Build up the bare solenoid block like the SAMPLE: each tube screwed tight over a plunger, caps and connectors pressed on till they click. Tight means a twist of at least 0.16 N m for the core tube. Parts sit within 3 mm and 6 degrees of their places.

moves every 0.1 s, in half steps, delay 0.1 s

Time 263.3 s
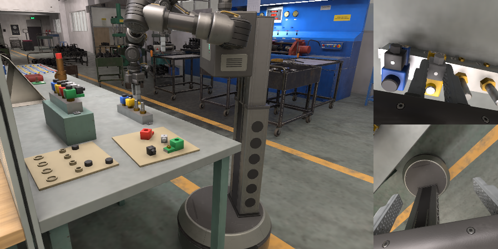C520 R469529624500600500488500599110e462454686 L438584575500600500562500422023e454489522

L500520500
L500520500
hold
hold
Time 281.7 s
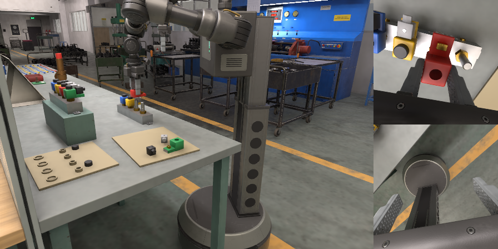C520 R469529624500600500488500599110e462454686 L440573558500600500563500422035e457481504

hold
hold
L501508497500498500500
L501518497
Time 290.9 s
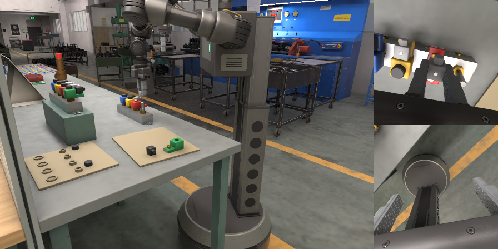C520 R469529624500600500488500599110e462454686 L447576563500600500563500422023e456483508

hold
L500516500
L500532500
L502538499
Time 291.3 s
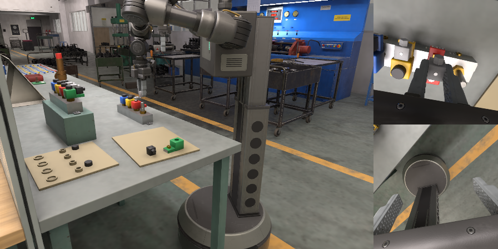C520 R469529624500600500488500599110e462454686 L447577564500600500563500422023e455485509

L500532500
L500526500
L500520500
L500516500
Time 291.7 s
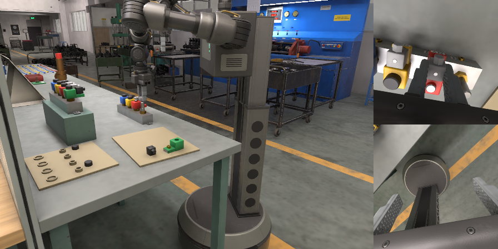C520 R469529624500600500488500599110e462454686 L447584564500600500563500422023e455489509

L500518500
L500518500
L500520500
hold
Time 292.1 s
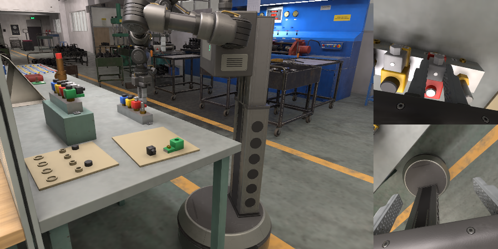C520 R469529624500600500488500599110e462454686 L447585564499600500563500422023e454490509

hold
L500504500
L500498500
hold
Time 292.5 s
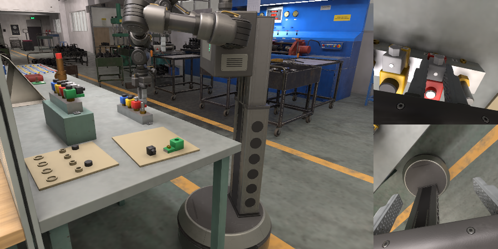C520 R469529624500600500488500599110e462454686 L447586564499600499563500422023e454490510

hold
hold
L502498499500500500511
hold
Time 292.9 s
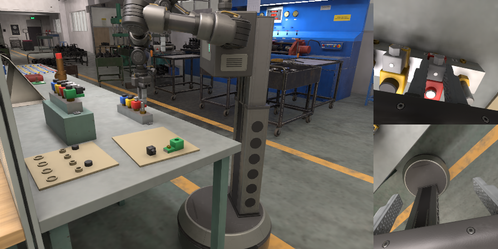C520 R469529624500600500488500599110e462454686 L447586564500600500563500422023e454490509

hold
hold
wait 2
L500498500
L500488500
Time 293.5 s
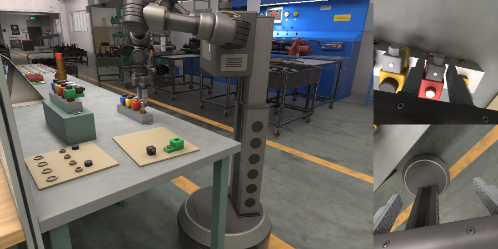C520 R469529624500600500488500599110e462454686 L447586563500600500563500422034e454490509

L500474500500498500503
L500460494500492500500
L501456480500482500500
L498466453500472500500e513472452
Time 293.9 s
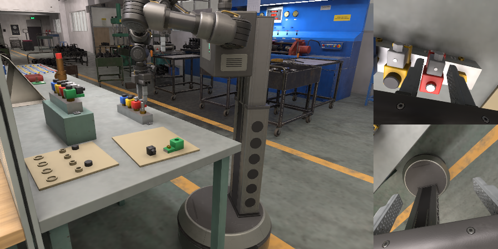C520 R469529624500600500488500599110e462454686 L447581563500600500564500423037e455487508

L498484425500466500500e517484429
L495496401500464500500e522494409
L492500389500462500500
L488500384500462500500
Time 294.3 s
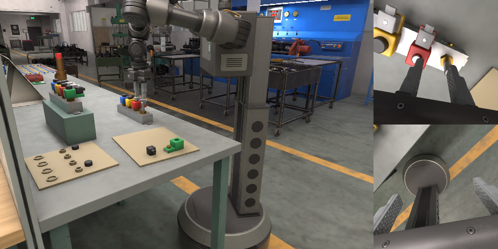C520 R469529624500600500488500599110e462454686 L446577551500600500579500438037e458484496

L486500385499462498500
L482498385500462500500
L478498386500462500500
L473498386500462500500e546500426
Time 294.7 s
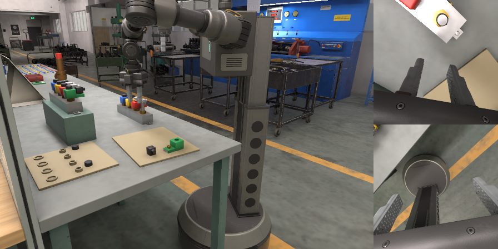C520 R469529624500600500488500599110e462454686 L443576525500600500593500464037e468485472

L470498387500462500500e544498437
L463498392500464500500
L457498392498462501500
L449498395498462501500
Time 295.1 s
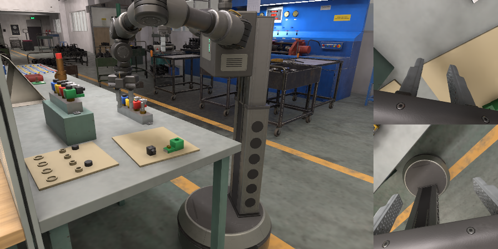C520 R469529624500600500488500599110e462454686 L437576506500600501599500485037e474485462

L445500399498462501500
L437500402500462500500
L431498409500462500500
L421498415498462501500
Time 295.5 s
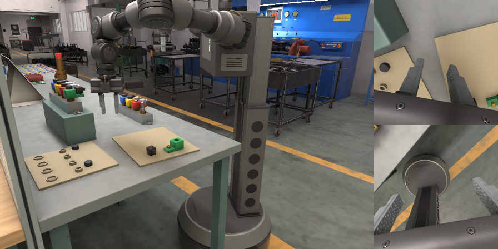C520 R469529624500600500488500599110e462454686 L427576486500600501599500512037e477487458

L414498425498462501500
L412500436498462501500
L415502448498462501500e434524598
L435504466498464501500e443524594
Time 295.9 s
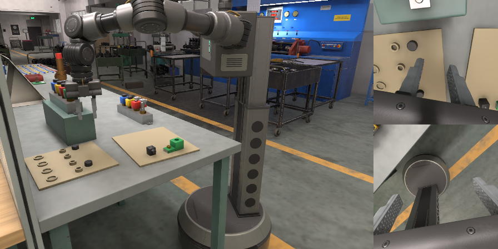C520 R469529624500600500488500599110e462454686 L409576469501600501592499540037e466492472

L454502482498466501500
L478502494498478501500
L491502499499490503500
L497500499
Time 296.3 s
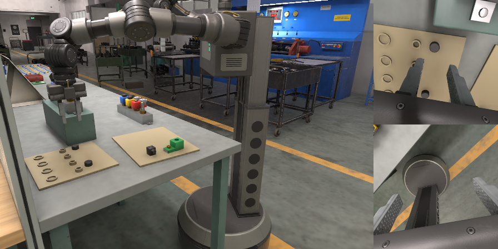C520 R469529624500600500488500599110e462454686 L401576465501600500582499557037e461496482

hold
hold
L498512501500500500496
L498530501
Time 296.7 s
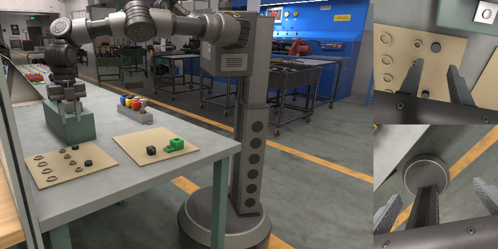C520 R469529624500600500488500599110e462454686 L401577465500600500582500557037e461497482

L500564500
L500588500
L499598498
L500590500
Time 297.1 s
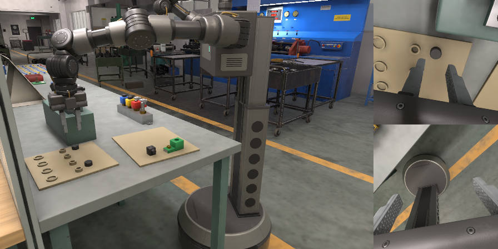C520 R469529624500600500488500599110e462454686 L401587465500600500582500557033e460504483

L500564500498500501500
L500532500
L500510500
L500502500
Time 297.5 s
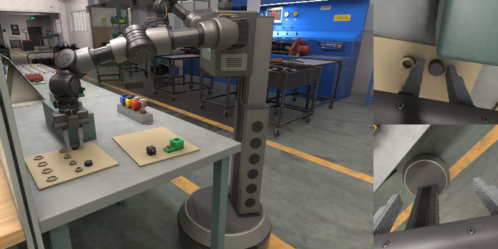C520 R469529624500600500488500599110e462454686 L401601465500600500582500557033e459514486

hold
L500500500500500500467
L500500500
hold
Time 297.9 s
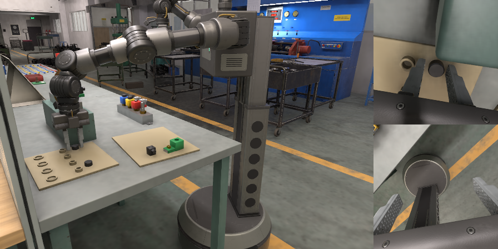C520 R469529624500600500488500599110e462454686 L401601465500600500582500557023e459514486

hold
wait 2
L500486500
L500468500
L500440500
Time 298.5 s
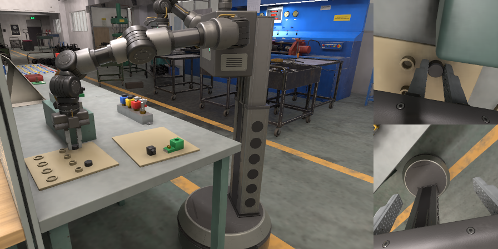C520 R469529624500600500488500599110e462454686 L401600465500600500582500557023e459514486

L502418499
L503402501
L505404502499502498500
L519430510501514497500
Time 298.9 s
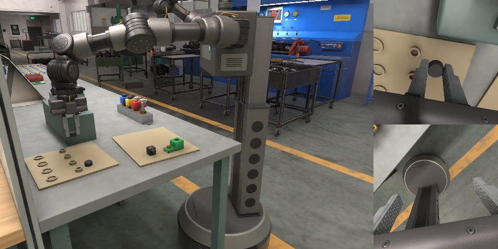C520 R469529624500600500488500599110e462454686 L400586465499600500582501557023e460503482

L535460518501526497500
L560482532502534499500
L580490548500536500500
L590496563501536502500
